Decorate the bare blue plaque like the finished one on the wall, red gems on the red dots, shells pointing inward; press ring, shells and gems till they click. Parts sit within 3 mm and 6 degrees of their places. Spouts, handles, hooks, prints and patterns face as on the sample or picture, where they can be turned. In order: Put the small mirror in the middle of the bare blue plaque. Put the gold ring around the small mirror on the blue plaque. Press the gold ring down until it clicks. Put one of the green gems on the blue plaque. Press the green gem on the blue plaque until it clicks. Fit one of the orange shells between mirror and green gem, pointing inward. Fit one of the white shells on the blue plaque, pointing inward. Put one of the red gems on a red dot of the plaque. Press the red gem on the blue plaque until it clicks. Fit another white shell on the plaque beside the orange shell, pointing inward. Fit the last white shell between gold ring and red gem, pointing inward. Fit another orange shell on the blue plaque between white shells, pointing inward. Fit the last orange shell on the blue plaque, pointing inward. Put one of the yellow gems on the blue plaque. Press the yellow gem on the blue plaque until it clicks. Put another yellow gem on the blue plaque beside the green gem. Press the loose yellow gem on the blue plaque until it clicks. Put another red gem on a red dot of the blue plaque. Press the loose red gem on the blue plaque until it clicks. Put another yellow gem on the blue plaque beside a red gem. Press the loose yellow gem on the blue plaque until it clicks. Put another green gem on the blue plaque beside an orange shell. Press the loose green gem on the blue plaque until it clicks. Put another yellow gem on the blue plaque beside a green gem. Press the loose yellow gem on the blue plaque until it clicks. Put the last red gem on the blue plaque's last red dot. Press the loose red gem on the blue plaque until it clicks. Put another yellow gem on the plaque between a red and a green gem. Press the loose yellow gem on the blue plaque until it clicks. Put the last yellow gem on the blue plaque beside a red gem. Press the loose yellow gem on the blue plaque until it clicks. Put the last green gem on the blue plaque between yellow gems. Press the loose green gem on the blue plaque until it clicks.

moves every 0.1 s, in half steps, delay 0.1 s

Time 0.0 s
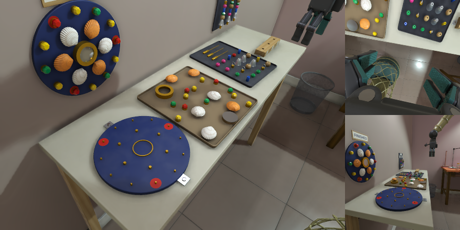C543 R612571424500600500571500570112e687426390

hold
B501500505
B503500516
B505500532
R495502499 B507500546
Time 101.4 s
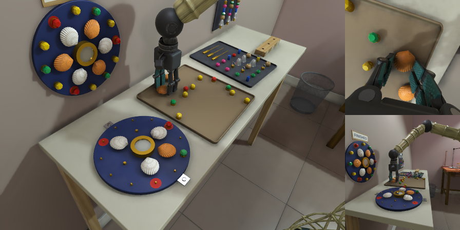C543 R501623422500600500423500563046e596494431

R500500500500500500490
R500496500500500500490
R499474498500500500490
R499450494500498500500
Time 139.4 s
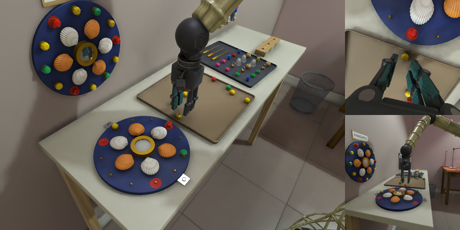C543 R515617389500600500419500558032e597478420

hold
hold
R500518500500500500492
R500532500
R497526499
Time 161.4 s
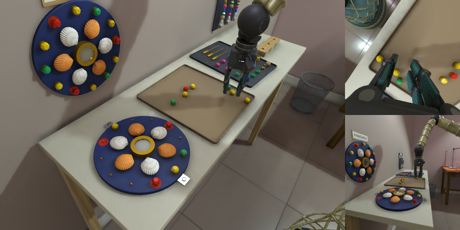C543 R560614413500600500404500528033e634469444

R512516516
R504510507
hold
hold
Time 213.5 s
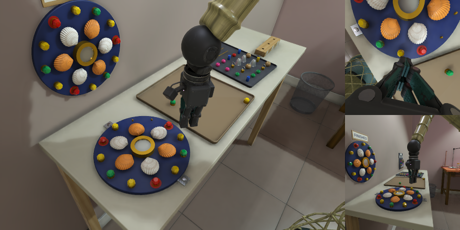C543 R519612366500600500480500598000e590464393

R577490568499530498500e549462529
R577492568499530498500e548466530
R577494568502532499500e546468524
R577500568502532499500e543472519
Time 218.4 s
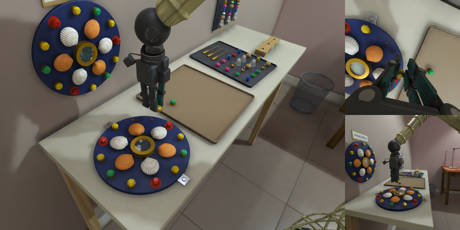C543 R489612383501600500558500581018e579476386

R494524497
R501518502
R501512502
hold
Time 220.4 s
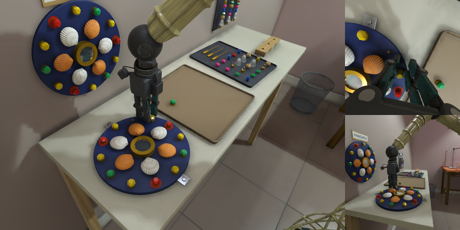C543 R486620382500600500558500581023e575483385

R500476500
R500480500
R500492500
hold
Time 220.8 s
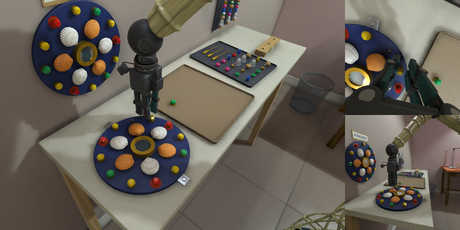C543 R486617382500600500558500581023e576481385

R500500500500500500477
hold
hold
hold
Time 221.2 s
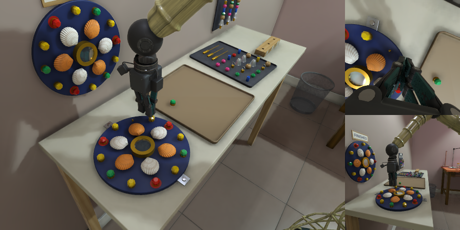C543 R486617382500600500558500581000e576481385

R500502500
R500508500
R502524499
R501544497
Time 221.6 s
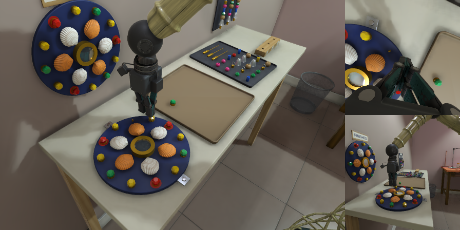C543 R486618382500600500558500581000e576482385

R502554499
R502558499
R502542499
R502508499
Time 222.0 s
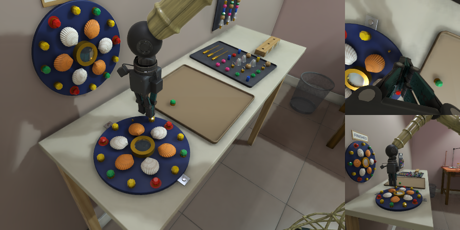C543 R486619382501600499558501581000e575484386

R502492499
R502490499
hold
hold
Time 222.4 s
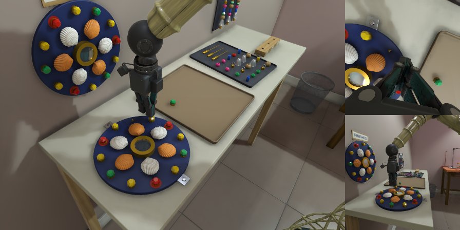C543 R486617381500600500558500581000e576481385

hold
R504486507
R515474517
R532476539e528472532
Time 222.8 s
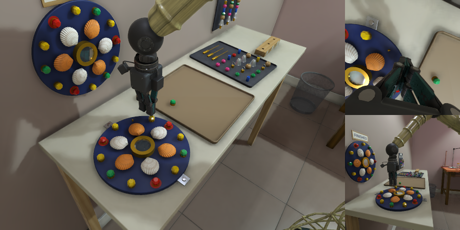C543 R487616383500600500558500581000e577480385

R547488556500500500533e534472545
R555496565e535474547
R555502565e534480545
R549510555
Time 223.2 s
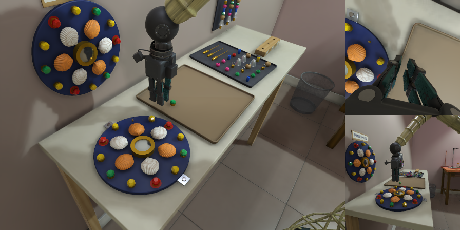C543 R497613395500600500558500581029e583474393

R537512543
R523516528
R511514515
R505508504
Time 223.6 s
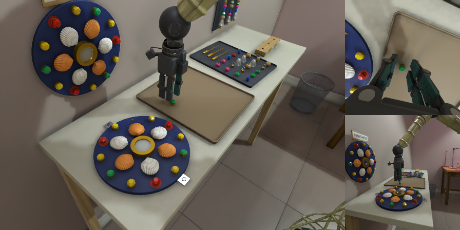C543 R504616403500600500558500581033e588473400

hold
hold
hold
R497518499500500500491
R498534501
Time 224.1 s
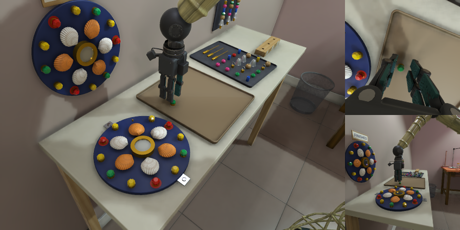C543 R504617403500600500558500581033e587473400

R500528500
R500510500
hold
R499500498500500500476
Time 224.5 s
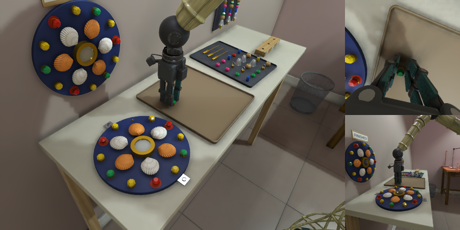C543 R504622404500600500558500581024e585476400

hold
R500502500
hold
R502498499
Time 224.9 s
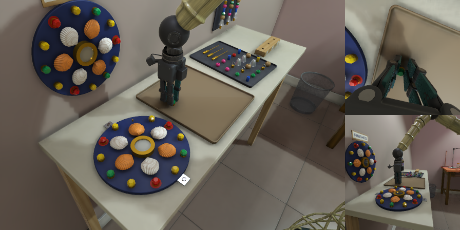C543 R504622404500600500558500581018e585477400

R500476500
R495452496
R470444476500502500500
R443452455500504500500
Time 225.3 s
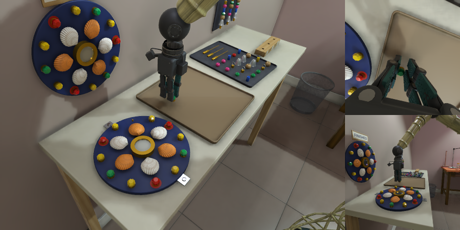C543 R503615403500600500558500581018e587473400

R422472439502506499500e467518456
R415490434500506500500e458534453
R414500432501506502500e451546448
R418508435501506502500e454552448
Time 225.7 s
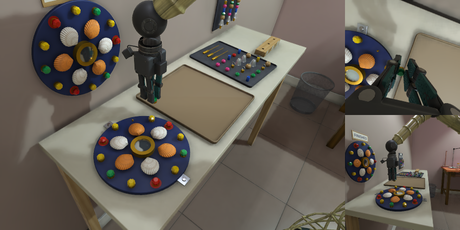C543 R486610390501600500562500579018e581477391

R431518445499506503500e459552457
R449528460499506503500
R474528480
R493524495
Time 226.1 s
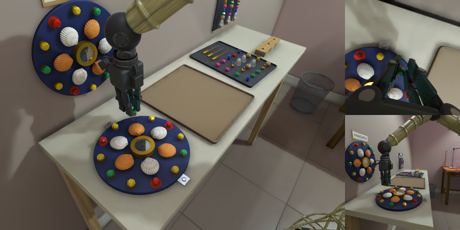C543 R473614379500600500565500576018e572488381

R501516502
R503512501
hold
R500502500
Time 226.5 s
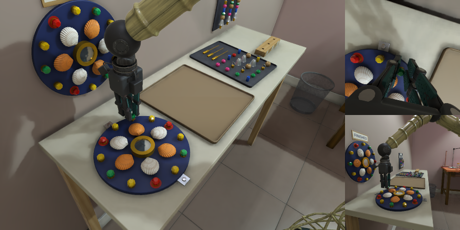C543 R472618379500600500565500576018e570491380

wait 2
R500502500
R500504500
R500510500
R500512500
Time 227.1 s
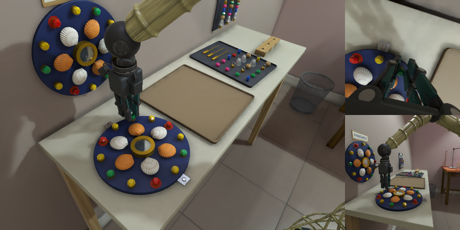C543 R472618379500600500565500576018e570491380

R500510500
R500504500500500500500
hold
hold
R500502500500500500510
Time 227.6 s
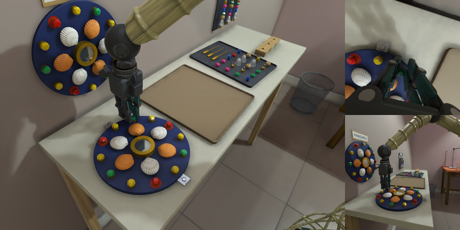C543 R472620379500600500565500576018e569492381

R500502500500500500505
hold
hold
R500492500
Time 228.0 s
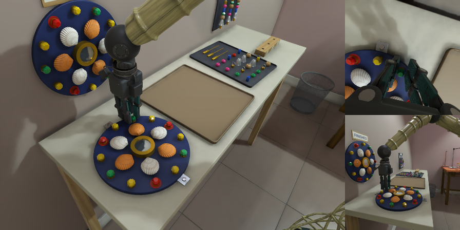C543 R472620380500600500565500576023e569493381

R500482500
R500478500
R502486499
hold
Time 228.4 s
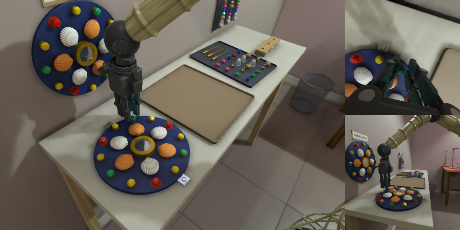C543 R472617380500600500565500576023e570491381

hold
R500500500500500500477
hold
hold
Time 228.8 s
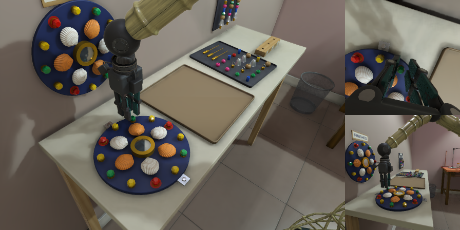C543 R472617379500600500565500576022e570490381

hold
hold
R500506500
R500516500
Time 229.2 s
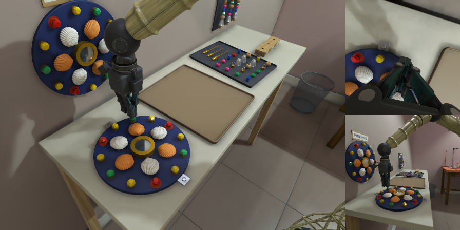C543 R472617379500600500565500576000e570490381

R499536498
R499550498
R500556500
R500554500
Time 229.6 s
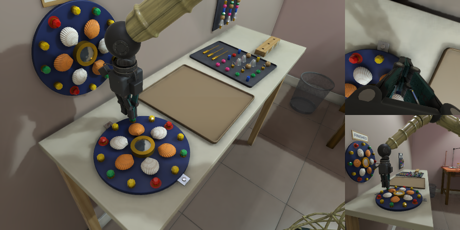C543 R472618379500600499565501576000e569493381

R500526500
R500498500
R500492500
R500492500
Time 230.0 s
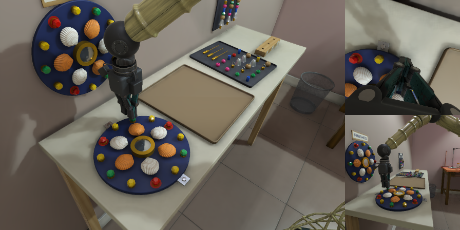C543 R472618379501600499565500576000e570492380

R502494499
hold
R499496498
R499480498e506488506
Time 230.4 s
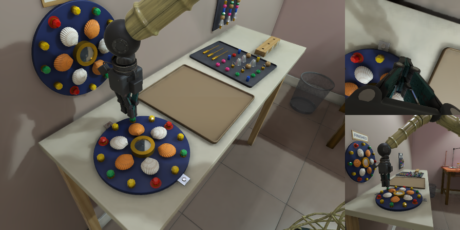C543 R472617379500600500565500576000e570491380

R502456499e512474505
R507432496e521456500
R513418487500500500540e526444494
R523414475500500500540e532434488
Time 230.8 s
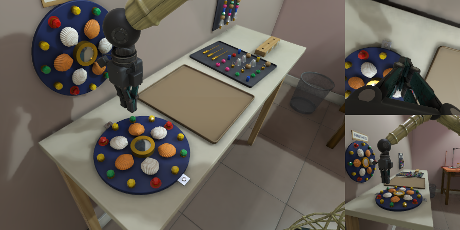C543 R473609379500600500565500576000e573485380

R533418465500500500540e537430483
R545430455500500500540e540428477
R552446446501500497540e539434472
R550470447501500497540
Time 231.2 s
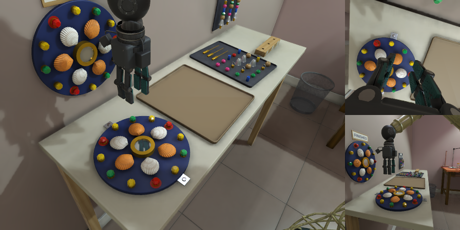C543 R480591372499600500565501576053e581469377

R542490457499500498523
R529506471
R517510485
R508508493
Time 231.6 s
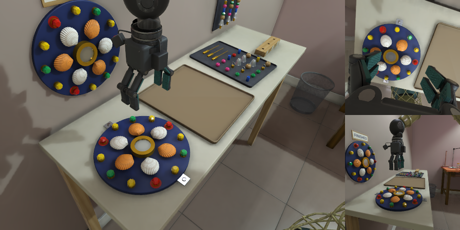C543 R489588362500600500565500576100e586461372

hold
hold
hold
hold
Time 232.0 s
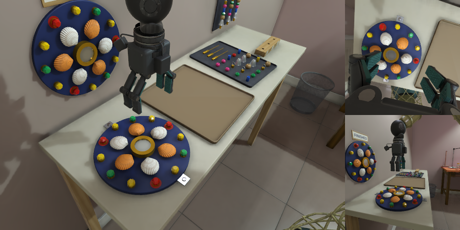C543 R490589362500600500565500576100e586461371

hold
hold
hold
hold
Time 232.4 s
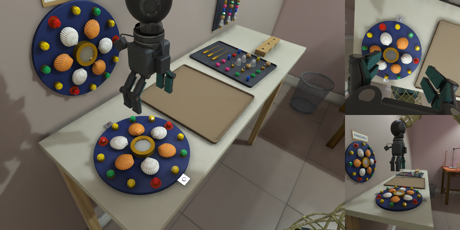C543 R490589362500600500565500576100e586461372

hold
hold
hold
hold
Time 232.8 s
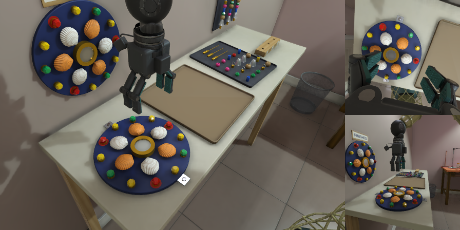C543 R490589362500600500565500576100e586461372

done
